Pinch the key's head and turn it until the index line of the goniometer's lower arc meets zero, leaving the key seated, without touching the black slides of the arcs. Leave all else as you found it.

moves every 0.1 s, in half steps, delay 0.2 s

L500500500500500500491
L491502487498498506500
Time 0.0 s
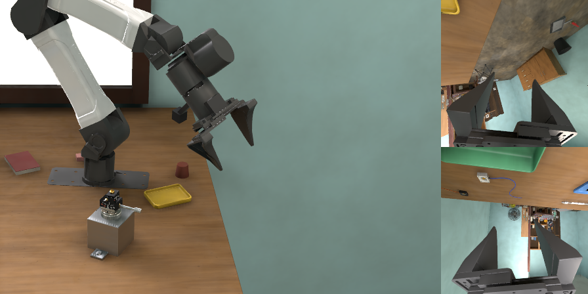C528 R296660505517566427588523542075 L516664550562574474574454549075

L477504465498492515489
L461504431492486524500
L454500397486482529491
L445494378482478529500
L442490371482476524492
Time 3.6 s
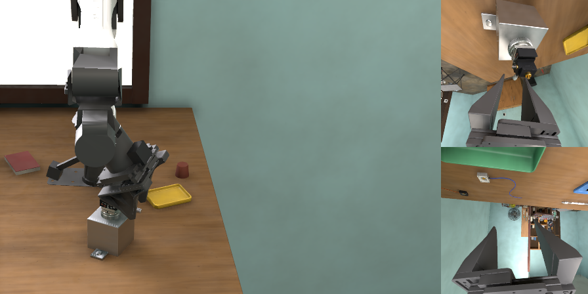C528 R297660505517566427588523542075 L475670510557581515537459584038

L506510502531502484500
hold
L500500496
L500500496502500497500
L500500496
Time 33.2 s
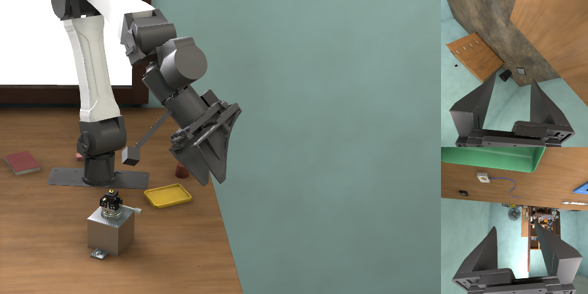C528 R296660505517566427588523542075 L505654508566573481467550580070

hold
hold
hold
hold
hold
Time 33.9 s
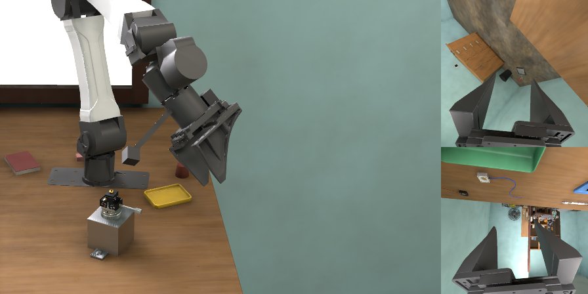C528 R296660505517566427588523542075 L505654508566573481467550580070

done
